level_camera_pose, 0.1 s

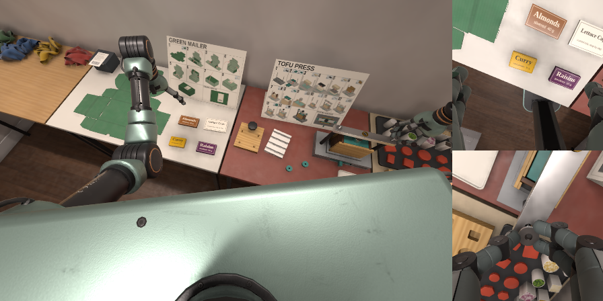R 700 616 320, 0 100 4, -24 -4 97, 13, tips 0 -17 145, 12 14 146, -12 13 146. L -253 567 452, 0 100 0, 99 0 11, 126, tips 0 75 145, 12 -74 147, -12 -74 147. Base. Camera 832, 0 92 39, 100 0 0
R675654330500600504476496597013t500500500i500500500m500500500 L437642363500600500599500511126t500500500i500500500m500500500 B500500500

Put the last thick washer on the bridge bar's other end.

R675655330500600504476496597000t500509497i500494498m500494498
